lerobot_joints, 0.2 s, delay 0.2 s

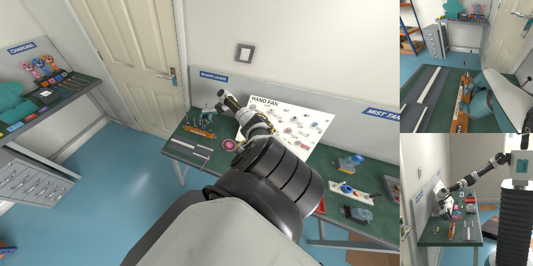R joints 15 52 55 98 -70 -36, 416 -503 886, -6 54 -84, 99 14 2, 7, tips 15 31 124, 16 62 125, 7 44 74, -10 41 65, -22 39 59. Torso joints 444. Base. Head -48 52. Camera 42 -62 1540, 41 -45 -79, -74 -67 0
{"j1.pos": 15.4, "j2.pos": 51.7, "j3.pos": 55.1, "j4.pos": 98.0, "j5.pos": -70.3, "j6.pos": -36.3, "grip.pos": 7, "thumb_x.pos": 14.5, "thumb_y.pos": 31.3, "thumb_z.pos": 123.9, "index_x.pos": 15.6, "index_y.pos": 62.2, "index_z.pos": 125.3, "middle_x.pos": 6.5, "middle_y.pos": 43.9, "middle_z.pos": 74.2, "ring_x.pos": -9.7, "ring_y.pos": 40.7, "ring_z.pos": 65.4, "little_x.pos": -21.6, "little_y.pos": 39.1, "little_z.pos": 59.3, "t1.pos": 444.3, "forward.pos": 0.0, "left.pos": 0.0, "turn_left.pos": 0.0, "pan.pos": -48.0, "tilt.pos": 52.0}

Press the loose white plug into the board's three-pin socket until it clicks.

{"j1.pos": -4.1, "j2.pos": 57.8, "j3.pos": 75.5, "j4.pos": 99.3, "j5.pos": -44.8, "j6.pos": -12.9, "grip.pos": 7, "thumb_x.pos": 14.5, "thumb_y.pos": 31.2, "thumb_z.pos": 124.0, "index_x.pos": 15.5, "index_y.pos": 62.2, "index_z.pos": 125.3, "middle_x.pos": 6.5, "middle_y.pos": 43.5, "middle_z.pos": 74.0, "ring_x.pos": -9.7, "ring_y.pos": 40.8, "ring_z.pos": 64.7, "little_x.pos": -21.3, "little_y.pos": 39.4, "little_z.pos": 59.0, "t1.pos": 444.3, "forward.pos": 0.0, "left.pos": 0.0, "turn_left.pos": 0.0, "pan.pos": -48.0, "tilt.pos": 52.0}
